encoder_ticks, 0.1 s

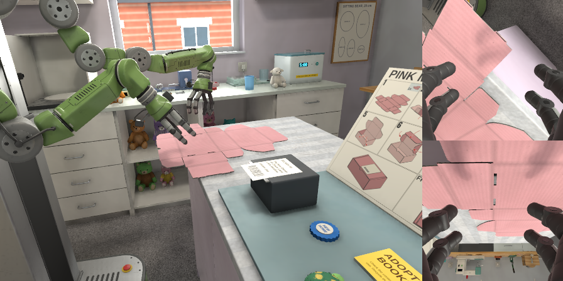R joints -32 -27 33 113 16 -100 -38, 461 -41 940, 62 8 -78, -13 99 0, 80, tips 18 -48 147, 18 48 146, -18 48 147, -18 -48 147. L joints 19 22 50 24 67 -144 -93, 546 312 913, -19 -25 -95, 66 68 -32, 91, tips 18 56 147, 18 -51 147, -18 -51 147, -18 50 147. Torso joints 746. Base. Camera 441 -850 1208, 12 93 -35, 99 -14 -5
1689,1739,2426,3336,2227,908,1614,80,18,-48,147,18,48,146,-18,48,147,-18,-48,147,2265,2302,2612,2318,2816,413,986,91,18,56,147,18,-51,147,-18,-51,147,-18,50,147,746,0,0,2048

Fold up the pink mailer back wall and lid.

1547,1730,2383,3319,2086,979,1743,80,18,-48,147,18,48,146,-18,48,147,-18,-48,147,2308,2415,2528,2226,2868,503,1071,77,18,48,147,18,-44,147,-18,-46,147,-18,45,147,746,0,0,2048
